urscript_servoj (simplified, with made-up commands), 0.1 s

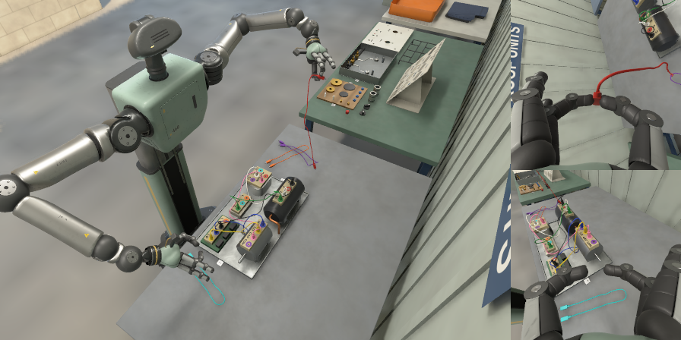R joints 24 105 -61 121 -1 31 150, 432 -321 252, 44 75 -49, 87 -50 2, 21, tips 0 -20 129, 23 102 129, 0 18 130, -23 101 130. L joints 82 108 -65 107 -45 48 79, 472 450 496, 60 -68 -42, -37 23 -90, 6, tips 0 14 129, 23 -78 145, 0 -10 131, -23 -78 146. Torso joints 818. Base. Camera 905 -640 1247, -38 54 -75, 84 55 -4
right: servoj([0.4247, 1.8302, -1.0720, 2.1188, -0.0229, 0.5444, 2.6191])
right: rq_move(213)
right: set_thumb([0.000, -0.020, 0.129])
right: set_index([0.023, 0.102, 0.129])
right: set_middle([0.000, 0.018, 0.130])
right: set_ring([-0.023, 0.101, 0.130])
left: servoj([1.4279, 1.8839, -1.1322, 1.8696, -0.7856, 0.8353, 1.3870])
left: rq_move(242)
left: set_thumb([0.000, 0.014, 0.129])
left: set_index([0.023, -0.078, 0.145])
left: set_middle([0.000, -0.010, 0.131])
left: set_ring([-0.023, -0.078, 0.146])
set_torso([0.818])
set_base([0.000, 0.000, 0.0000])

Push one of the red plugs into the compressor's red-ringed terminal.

right: rq_move(212)
right: set_middle([0.000, 0.019, 0.130])
right: set_ring([-0.023, 0.103, 0.129])
left: servoj([1.4538, 1.8149, -1.1765, 1.8613, -0.7262, 0.7788, 1.5543])
left: rq_move(255)
left: set_thumb([0.000, 0.008, 0.125])
left: set_index([0.023, -0.077, 0.146])
left: set_middle([0.000, 0.000, 0.125])
set_base([0.000, 0.000, 0.0001])
